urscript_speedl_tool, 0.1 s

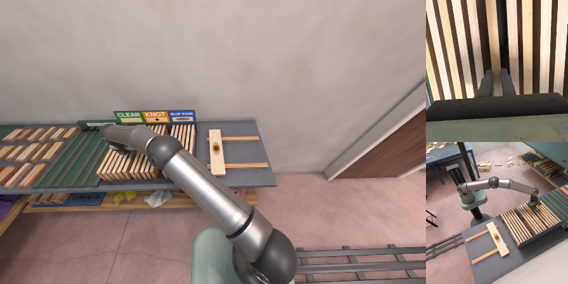R -455 643 496, -10 96 26, 100 9 3, 15. Base. Camera 738, 0 74 67, 100 0 0

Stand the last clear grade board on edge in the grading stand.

speedl(in_tool([-0.010, -0.002, 0.041, -0.09, 0.01, -0.06]), a=5)
rq_move(255)
set_base([0.000, 0.000, 0.00])
